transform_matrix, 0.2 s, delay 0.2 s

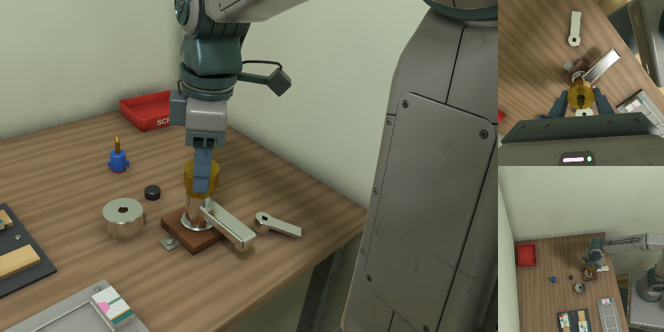R 432 0 108, 1 0 -100, -92 38 0, 48. Camera -28 205 452, 72 -44 -54, -45 -88 12
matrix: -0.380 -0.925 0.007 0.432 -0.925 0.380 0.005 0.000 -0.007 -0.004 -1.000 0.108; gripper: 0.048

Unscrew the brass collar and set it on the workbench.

matrix: 0.491 -0.871 0.012 0.432 -0.871 -0.491 0.004 -0.001 0.002 -0.012 -1.000 0.108; gripper: 0.038
